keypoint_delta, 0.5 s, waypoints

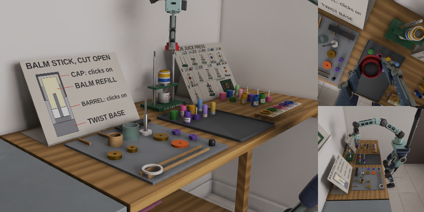R 53 130 1431, -1 100 0, 3 0 100, 54. Base. Camera 441, 0 26 97, 100 -1 0

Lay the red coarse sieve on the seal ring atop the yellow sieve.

R499500499501501506500500494 B539468500
